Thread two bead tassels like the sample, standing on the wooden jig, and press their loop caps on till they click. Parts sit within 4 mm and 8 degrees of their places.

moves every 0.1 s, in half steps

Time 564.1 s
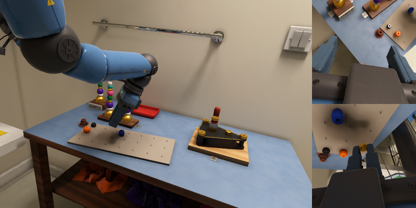C521 R468580400460591488528500404012e451512340 L403545439560577522535500406094e336516354

R488472541510482473500
R488472541512484472500
R488474541512484472500
R488474541513484473500
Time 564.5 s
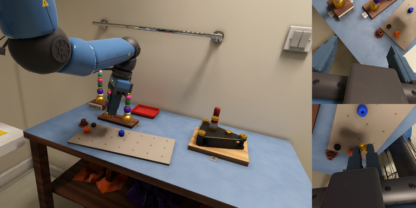C521 R465574410482598492541500409012e447513340 L403545439560577522535500406094e337516354

R489474540514482472500
R488474538514482472500
R487472539516484474500
R488472541517484475500
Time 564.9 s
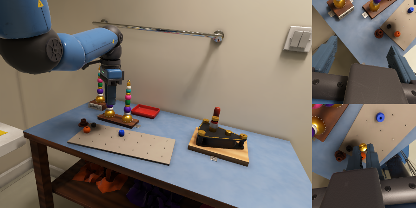C521 R462568419503600502552500415012e443513340 L403545439560577522535500406094e337516354

R491472541517482475500
R491474541518482474500
R489474540520484476500
R489472540521484477500
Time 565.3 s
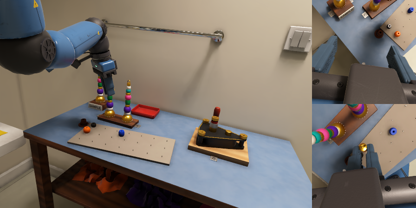C521 R460562428521596517563500422012e440514339 L403545439560577522535500406094e337516354

R489472540521482477500
R488474541521482477500
R489474543522484479500
R491472541524484478500
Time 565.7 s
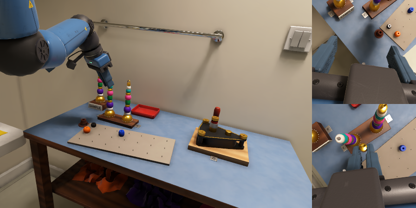C521 R457556437533587535573500431012e438514337 L403545439560577522535500406094e337516354

R489474540525482480500
R490476537523484484500
R490476534521486485500
R493482525516488488500
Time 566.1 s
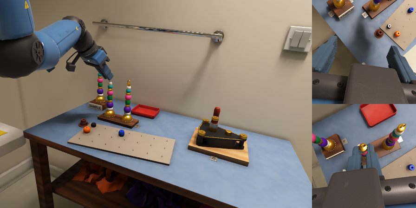C521 R455551446539575554580500441012e436515334 L403545439560577522535500406094e337516354

R496490515510494493500
R499496508505498496500
R500498503
hold
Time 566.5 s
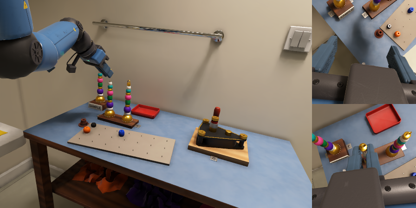C521 R455549448540570559582500443012e436515334 L403545439560577522535500406094e336516354

hold
R502516499
R500532500
R500528500
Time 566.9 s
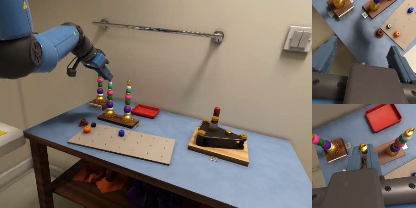C521 R455554448540570558582500443012e436515334 L403545439560577522535500406094e336516354

R500518500
R500516500
R499512498
R499506498
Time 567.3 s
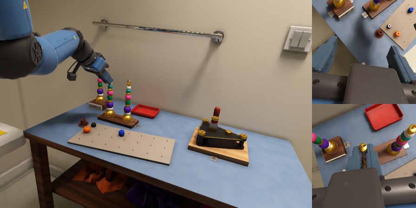C521 R455557448540570558582500443012e436515334 L403545439560577522535500406094e337516354

hold
R500500500
hold
R500500500500500500513
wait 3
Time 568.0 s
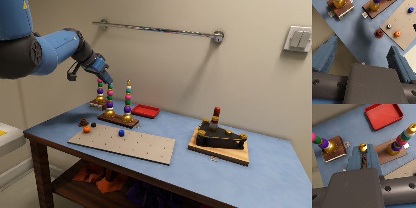C521 R455557448540571558582500443012e436515334 L403545439560577522535500406094e337516354

hold
hold
hold
hold
R493498490498502501500
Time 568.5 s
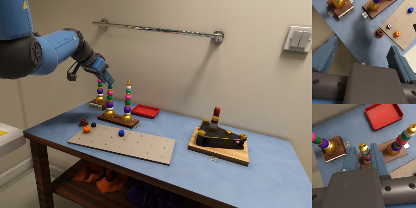C521 R455557448540571558582500443025e436515334 L403545439560577522535500406094e336516354

R486496481497506502500
R484494477494512505500
R484492482490520507500
R488490494488528511500
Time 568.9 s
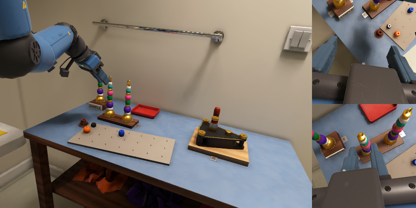C521 R451556443543576549575500434025e435515334 L403545439560577523535500406094e337516354

R494488502487532512500
R498486507485532513500
R500488507486532515500
R500488507489532515500
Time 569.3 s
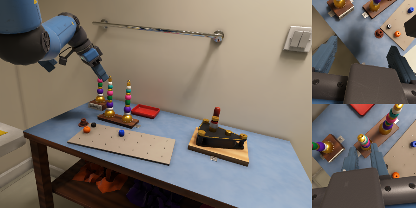C521 R451553445545584530556500417025e434511346 L403545439560577522535500406094e336516354

R500488507490532517500
R503486508492532516500
R503486508492532516500
R500488507493532518500
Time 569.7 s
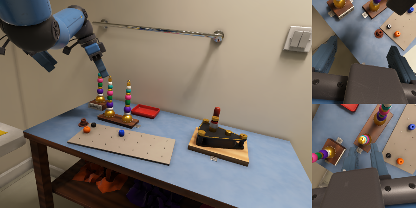C521 R451550446539591514534500406025e434506358 L403545439560577522535500406094e336516354

R500488507494530519500
R500488507496530518500
R502488506496532518500
R502488506497532520500
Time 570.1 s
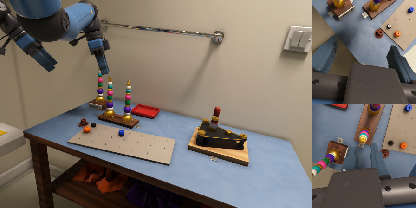C521 R451548448527596502510500401025e436501366 L403545439560577522535500406094e336516354

R502488506499532518500
R501490504501532519500
R502488506501532519500
R505490504501532519500
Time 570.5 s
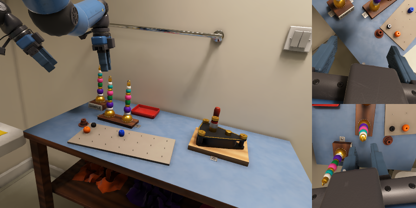C521 R452545449513599498485500401025e440498371 L403545439560577522535500406094e336516354

R507492502503530518500
R512496499505528516500
R519500496505526514488
R521506492504516509500
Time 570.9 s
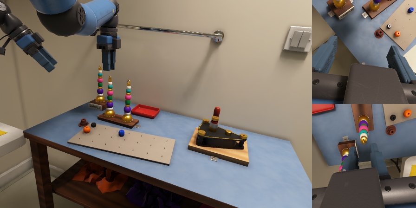C521 R455545449501600499465500406025e444498371 L403545439560577522535500406094e336516354

R523508491502508506500
R514506495
R504502499
hold
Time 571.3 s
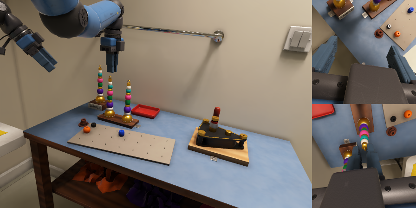C521 R458546448500600500464500407013e446498370 L403545439560577522535500406094e336516354

hold
hold
hold
R500512500
R500524500
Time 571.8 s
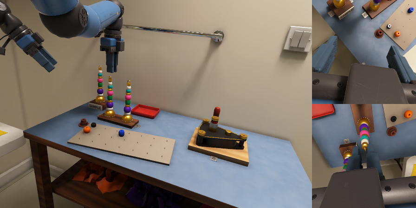C521 R457547448500600500464500407013e446498370 L403545439560577522535500406094e337516354

R499530498
R499528498
R499518498
R500508500
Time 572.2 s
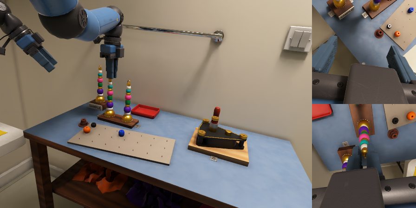C521 R457553448500600500464500407013e446499369 L403545439560577522535500406094e336516354

hold
hold
R500498500500500500486
hold
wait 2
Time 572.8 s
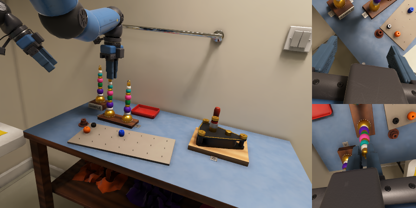C521 R457553448500600500464500407013e446499369 L403545439560577522535500406094e336516354

hold
hold
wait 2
R500504500
R500508500
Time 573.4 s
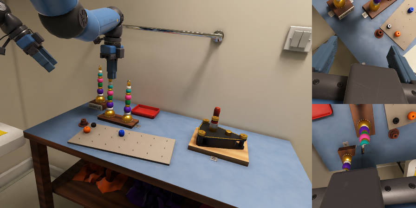C521 R457553448500600500464500407003e446499369 L403545439560577522535500406094e337516354

R500514497
R500520497
R500524500
R502528499
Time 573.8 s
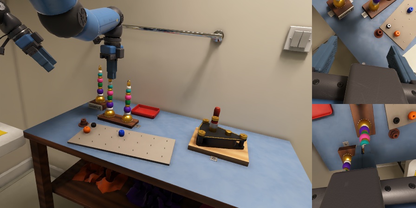C521 R457553448500600501464501407003e446499370 L403545438560577523535500406094e336516354

R500528497
hold
hold
R502516499
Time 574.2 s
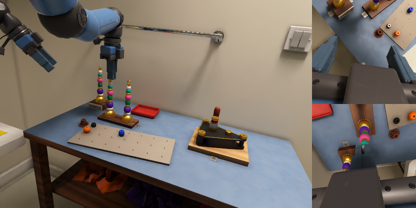C521 R457554448499600501464500407003e446499369 L403545438560577523535500406094e336516354

R502510499499502498500
R500502500
R500494500
R500492500
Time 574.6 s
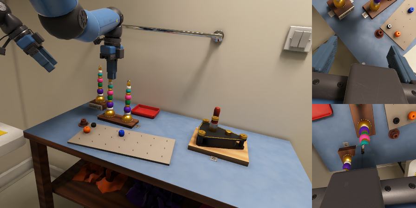C521 R457553448500600500463500407003e445499369 L403545439560577522535500406094e336517354

R499490498
hold
hold
hold
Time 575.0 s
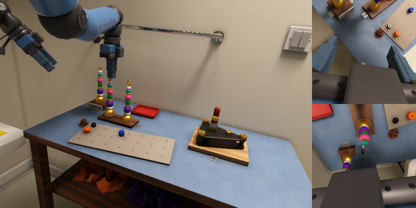C521 R457552448500600500463500407003e445499369 L403545439560577523535500406094e337516354

hold
R501504502
R500506500500500500517
R502504499
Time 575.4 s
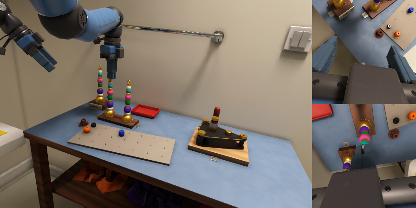C521 R457553448500600500463500407003e445499369 L403545439560577522535500406094e337516354

hold
hold
hold
hold
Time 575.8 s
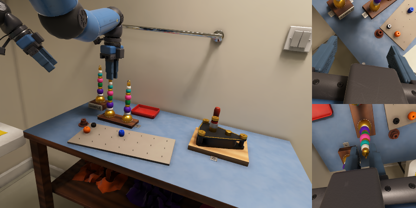C521 R458553448500600500463500407020e446499369 L403545439560577522535500406094e337516354

hold
hold
R499488498
R499476498500498500500
R503478498500494500500
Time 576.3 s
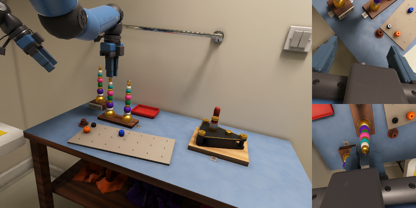C521 R457550448500600500464500407020e445499369 L403545439560577522535500406094e337516354

R511486495499490498500
R522484489498482497500
R531478488498472494500
R535474484498468494500
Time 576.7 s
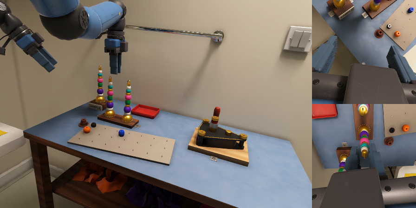C521 R463546446503600499480500402020e447499368 L403545439560577522535500406094e337516354

R537474483500466493500
R539478482500464493500
R539482482499464491540
R537484483500464493540
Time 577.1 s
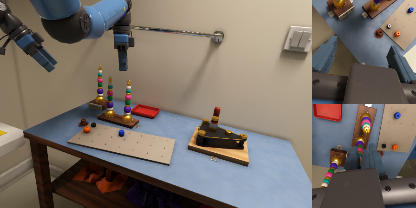C521 R471542442509600501508500400020e448501366 L403545439560577522535500406094e337516354

R537488483500464493540
R537490483501464492540
R536494481502464493540
R536496481502466493540
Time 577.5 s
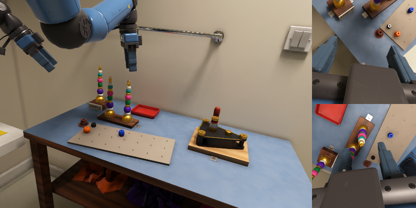C521 R479540438513599505535500406057e450503361 L403545439560577522535500406094e337516354

R536498481502466493540
R534500482502464493534
R534500482502464493500
R534506482504464492500
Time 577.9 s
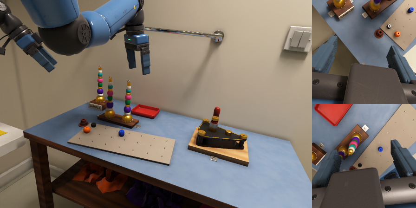C521 R487540434516598512559500419094e452506356 L403545439560577522535500406094e337516354

R534512482505464494500
R535526480504464495500
R535540480506464495500
R533560481506466495500
